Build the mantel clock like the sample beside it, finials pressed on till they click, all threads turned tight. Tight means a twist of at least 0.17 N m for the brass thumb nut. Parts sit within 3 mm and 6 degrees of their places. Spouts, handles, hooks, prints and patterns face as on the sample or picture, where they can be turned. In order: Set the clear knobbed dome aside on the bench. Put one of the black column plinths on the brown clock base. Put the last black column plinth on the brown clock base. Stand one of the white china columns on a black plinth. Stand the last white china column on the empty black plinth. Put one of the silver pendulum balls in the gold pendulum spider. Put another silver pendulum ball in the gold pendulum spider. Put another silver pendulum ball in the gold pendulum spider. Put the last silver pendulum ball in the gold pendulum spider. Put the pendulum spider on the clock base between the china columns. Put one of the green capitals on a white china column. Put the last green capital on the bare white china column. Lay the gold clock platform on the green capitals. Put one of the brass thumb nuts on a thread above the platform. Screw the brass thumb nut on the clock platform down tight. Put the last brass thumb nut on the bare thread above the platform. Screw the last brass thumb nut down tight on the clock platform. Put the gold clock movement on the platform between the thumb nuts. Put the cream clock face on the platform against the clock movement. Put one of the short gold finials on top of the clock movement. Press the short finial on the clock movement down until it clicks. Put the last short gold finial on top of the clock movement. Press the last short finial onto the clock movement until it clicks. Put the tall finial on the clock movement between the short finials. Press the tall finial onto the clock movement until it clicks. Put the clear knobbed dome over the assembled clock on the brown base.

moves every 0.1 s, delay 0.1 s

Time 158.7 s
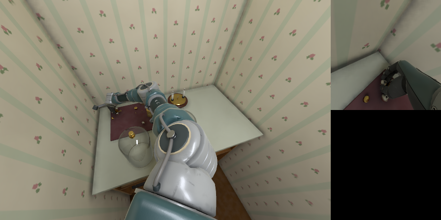C549 R388666393497600498437499578012t514532624i524560625m507558626r490543556l478542551e477583347 E427549

hold
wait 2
Rt501506499i499496499m500499500
Rt500499500i500499500m500499500
Ri500501500m500501500
Rt500499500i500502500m500502500
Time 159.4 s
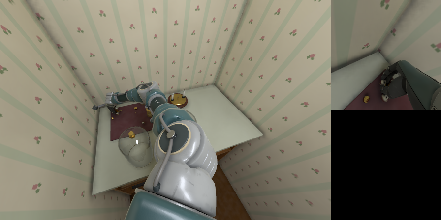C549 R388666393497600498437499578013t514531625i524560626m507559626r490543556l478542551e477583347 E427549

Rt500499500i500503500m500503500
Rt500498500i500503500m500503500
Rt501494500i500505500m500508500r500499502l500499503
Rt501496500m500506500r500498506
Rt501498500r500499505l501498506
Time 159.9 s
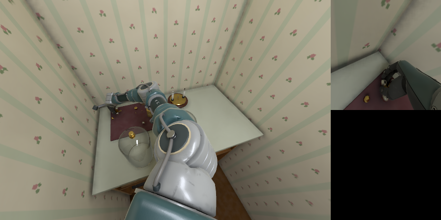C549 R388667392497600498437500578023t515527625i524565626m507565626r490542557l478541552e477583347 E427549

Rt500501500r500499503l500499504
Rr500500502l500500503
Rr500500502l500500502
Rr500500502
Rr500500502
Rr500500502l501500501
hold
R501497498t500498500i499501500m500501500
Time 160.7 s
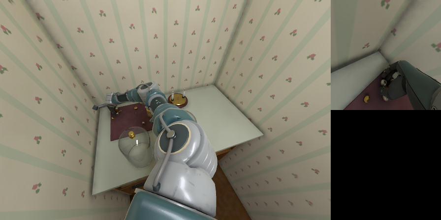C549 R388667393497600498437499578025t515527625i524567626m507567626r490541565l479540559e477583347 E427549

R501491498t500493500i499507500m500507500r500499501l500499501
R503484497t500490500i500510500m500510500
R513479493500501500500
R526479488500504499500
R535484485501510498500
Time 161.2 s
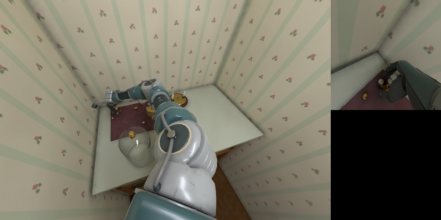C549 R392660391497600499438499579044t515518625i524577626m507577626r490540566l479539560e482580349 E427549

R537489484501516498500
R533493484502519497500
R531495485501519497500
R528497486501519496500
R528497488501520496500
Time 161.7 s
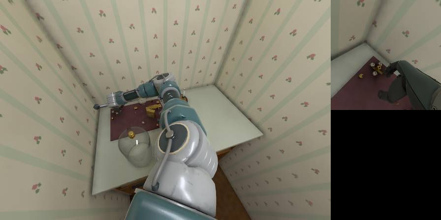C549 R408656385501600501463499593045t515517625i524577626m507577626r490540566l479539560e495575354 E427549

R527498487501520496500
R526497488500520496500e501497501
R526497489500519496500
R525498489500519496500
R526499488500519496500
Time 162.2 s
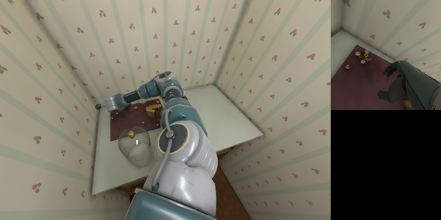C549 R422654380507600501497499600045t515517625i524577626m507577626r490540566l479539560e497573354 E427549

R526499488499520496500
R527499488499520496500
R528500488499520497500
R530500487499519497500
R532502487499519496500
